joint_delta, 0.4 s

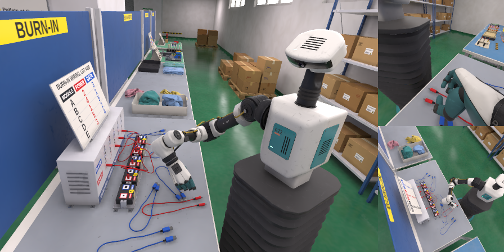R joints -2 48 121 100 -102 -31, 252 -242 943, -51 11 -85, 20 98 0, 11, tips 17 29 106, 18 65 108, 6 43 74, -10 40 66, -21 39 60. Torso joints 402. Base. Camera 733 376 1619, -52 -73 -44, -84 54 8

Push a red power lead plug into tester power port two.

R497401422400446432501t500500500i500500500m500500500r500500499l500500499 B500500500
